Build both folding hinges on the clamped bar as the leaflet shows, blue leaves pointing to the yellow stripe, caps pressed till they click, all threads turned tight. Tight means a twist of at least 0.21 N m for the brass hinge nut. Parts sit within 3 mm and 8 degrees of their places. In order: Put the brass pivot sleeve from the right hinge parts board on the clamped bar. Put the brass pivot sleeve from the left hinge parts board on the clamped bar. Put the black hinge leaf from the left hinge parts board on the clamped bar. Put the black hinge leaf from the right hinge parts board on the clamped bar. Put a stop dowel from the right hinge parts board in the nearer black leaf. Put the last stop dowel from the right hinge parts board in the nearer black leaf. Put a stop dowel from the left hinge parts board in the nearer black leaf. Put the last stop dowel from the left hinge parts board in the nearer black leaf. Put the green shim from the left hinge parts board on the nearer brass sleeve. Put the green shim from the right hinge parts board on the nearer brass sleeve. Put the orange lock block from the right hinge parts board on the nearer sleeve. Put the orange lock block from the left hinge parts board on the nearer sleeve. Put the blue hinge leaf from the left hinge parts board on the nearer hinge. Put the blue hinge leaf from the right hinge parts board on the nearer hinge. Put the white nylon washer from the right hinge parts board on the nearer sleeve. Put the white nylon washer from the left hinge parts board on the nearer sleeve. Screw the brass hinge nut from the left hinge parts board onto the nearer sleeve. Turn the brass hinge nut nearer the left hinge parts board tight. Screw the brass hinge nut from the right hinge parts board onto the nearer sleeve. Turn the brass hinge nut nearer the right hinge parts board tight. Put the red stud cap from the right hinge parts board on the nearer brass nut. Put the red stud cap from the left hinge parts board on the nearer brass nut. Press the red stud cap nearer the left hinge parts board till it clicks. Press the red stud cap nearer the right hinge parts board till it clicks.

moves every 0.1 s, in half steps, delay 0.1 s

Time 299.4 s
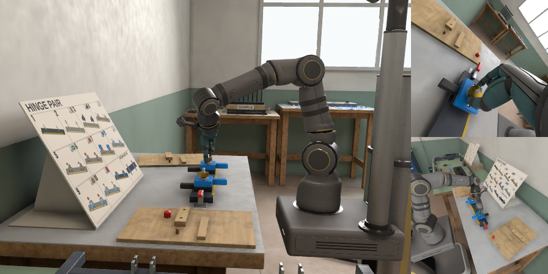C510 R503568545499600501523499597014t514521604i513558606m505537553e574499533

Rt499490500i500511499m500500505
Rt498492500i500509499m500500507
Rt499496500i500503500
Rm500500504
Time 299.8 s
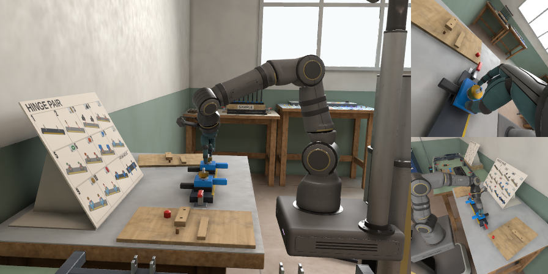C510 R503568545499600501523499597027t513512604i512568605m505536559e574499533

hold
Rm500500502
hold
R500500502500492500500
R500500502500470500500
R500500502500440500500
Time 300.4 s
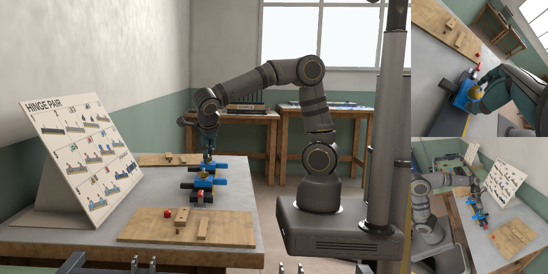C510 R503568545499600501522499598027t513512604i512567605m505536562e574498533

R500498502500410500500
R500498502500390498500
R500498500502380498500
R500498500502376500500
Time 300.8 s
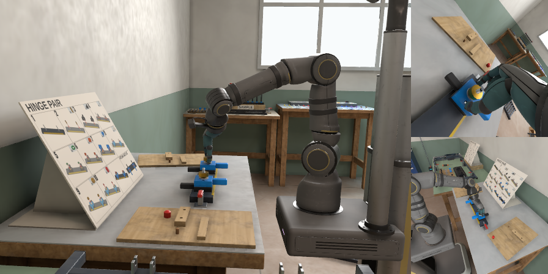C510 R503568545499600500479500598027t513512604i512567605m505536562e586497528

R498498500500374500500
R498498502500374500500
R497498503500374502500
R497498503500374502500
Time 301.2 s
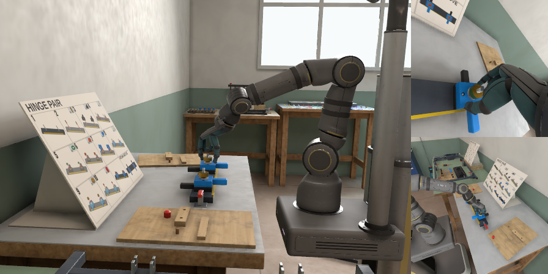C510 R503568544501600500420501561027t513512604i512567605m505536562e600498525

R497498503500372502500
R499500504502372500500
R499502504502372500500e461502579
R498502502500374500500
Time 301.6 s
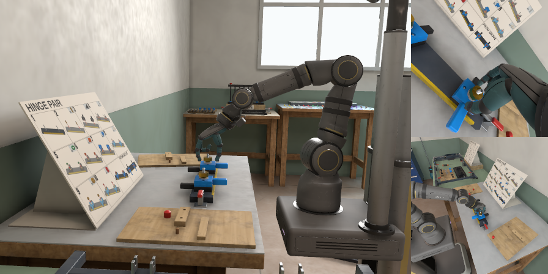C510 R503568544501600500400501493027t513512604i512567605m505536562e603499538

R498502502500374500500
R498500502500380500500
R497496503500394502500
R496496501499418504500
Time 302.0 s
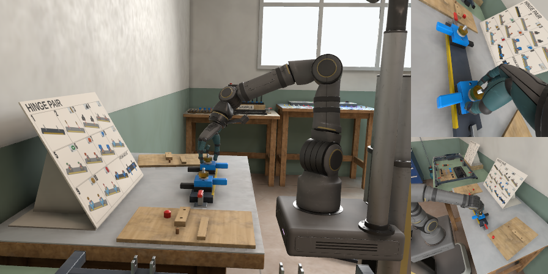C510 R504569545502600500429501429027t513512604i512567605m505536562e590498542

R496496501498450502500
hold
R500500502500492500500
hold
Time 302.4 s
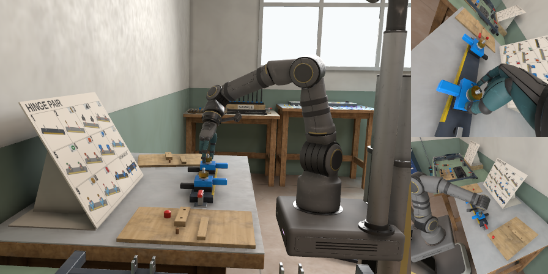C510 R503568545500600500459500409027t513512604i512567605m505536562e573499530

hold
Rt500502500i500498500
Rt500505500i500495500
Ri500495500
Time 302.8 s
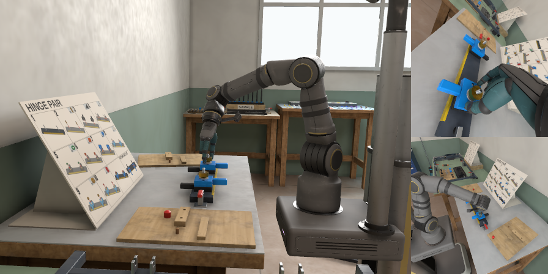C510 R503568545500600501460501408026t513512604i512566605m505536562e573499530

Rt499505500i500495500
Ri500494500
Rt500504500i500494500
Ri500494500
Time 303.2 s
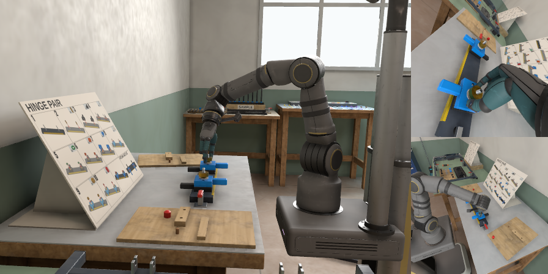C510 R503568545500600501460501408018t512517604i513560606m505536562e573499530

Rt500504500i500494500
Ri500499499
Rt500502500i501494499
Rt502517495i504479493m500500498
Rt503531487i506466484m500500497
Rt505538482i507462478
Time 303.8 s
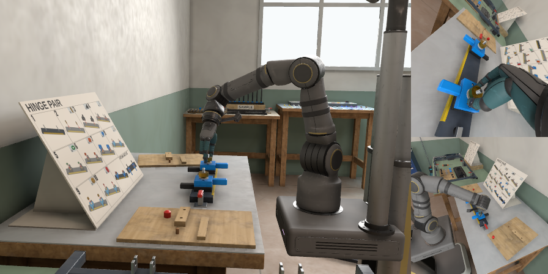C510 R503568545500600501460501408013t513521604i513556606m505536562e573499530

Rt505535483i506464479m500500497
Rt505529488i505469485m500500497
Rt504522492i503476490
Rt504518494i503479492m500500497
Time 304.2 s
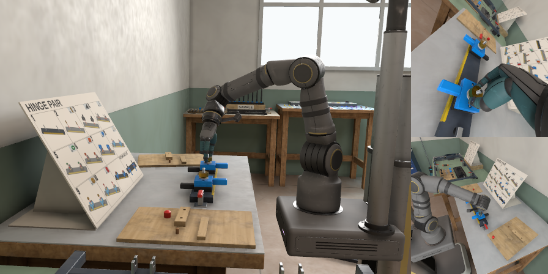C510 R503568545500600501460501408011t512523604i513555605m505536558e573499530

Rt504519494i503478492
Rt503517495i500480493m500500497
hold
Rt503521493i501477490m500500498
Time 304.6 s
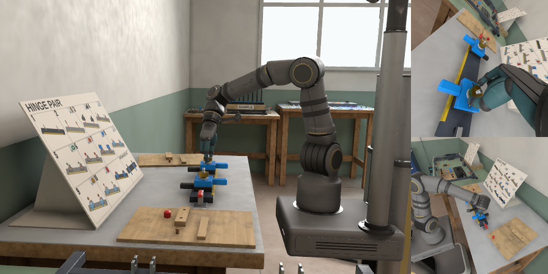C510 R503568545500600501460501408011t513522604i516555606m505537555e573499530

Rt504525491i504473488m500501498
Rt504529488i506470485
R498498502500506500500t504532486i507467483
R498498502500514500500t504535483i508464480
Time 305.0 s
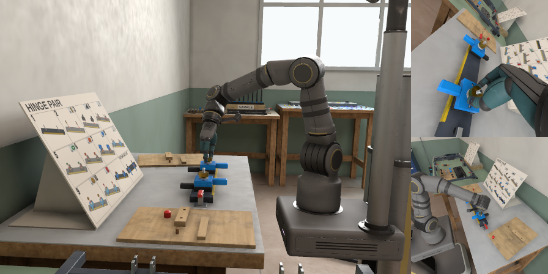C510 R503568545500600501460501408011t514522604i513555605m505537553e573499530

R500498502500520500500t503537481i508463478
R500498502500524500500
R500498502500524500500
R500500502500526500500t503532485i507466482
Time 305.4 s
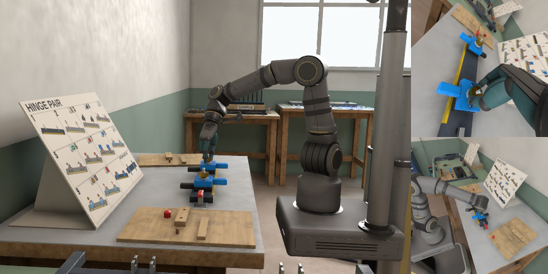C510 R503568545500600501452501412011t514523604i513554605m505537553e578498533

R500502502500548498500t503529487i506468484
R500500502500580500500t503533485i507465481
R498498502500604500500t504536482i508462478
R500498502501616504500
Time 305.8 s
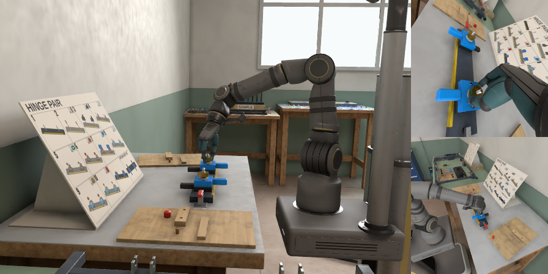C510 R503568545501600500432501427011t513523604i513555605m505537553e589498543

R498498502501620504500i508462477
R500498502501622504500
R500498502500622502500
R500498502500622500500
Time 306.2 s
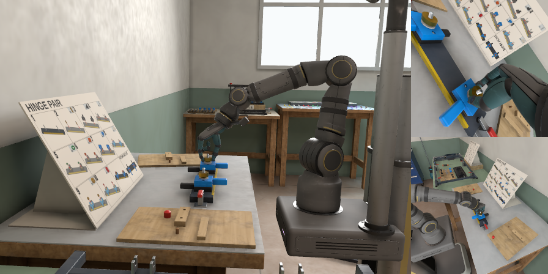C510 R503568545500600500401500485010t513523604i513555605m505537553e603499541

R500500502500622500500
R500500502500622500500
R502500502500622502500
R502500502500622502500
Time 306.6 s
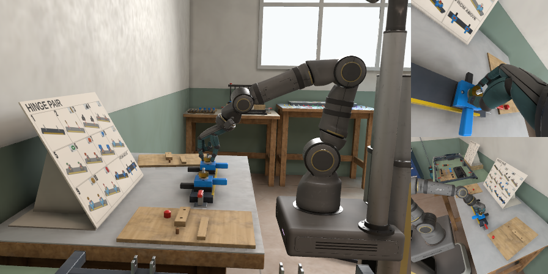C510 R503568545500600500414500551010t513523604i513555605m505537553e601498527

R502498502500622502500
R502498502500622500500
R502498502500622500500
R502498500500620500500
